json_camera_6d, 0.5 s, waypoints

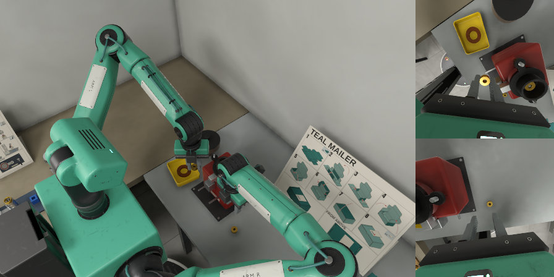R 84 220 1117, 5 65 76, 59 59 -54, 35. L -47 97 1194, 5 65 76, 100 -1 -6, 23. Base. Camera 1142, -5 -65 -76
{"right": {"position": [0.084, 0.220, 1.117], "rotation": [0.803, -0.478, 0.357, 0.594, 0.592, -0.544], "gripper": 0.035}, "left": {"position": [-0.047, 0.097, 1.194], "rotation": [0.031, -0.759, 0.651, 0.998, -0.011, -0.060], "gripper": 0.023}, "base": [0.000, 0.000, 0.000]}

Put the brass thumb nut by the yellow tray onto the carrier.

{"right": {"position": [0.093, 0.298, 1.176], "rotation": [0.803, -0.477, 0.357, 0.594, 0.590, -0.546], "gripper": 0.035}, "left": {"position": [0.020, 0.045, 1.203], "rotation": [-0.111, -0.753, 0.648, 0.993, -0.115, 0.037], "gripper": 0.000}, "base": [0.000, 0.000, 0.000]}
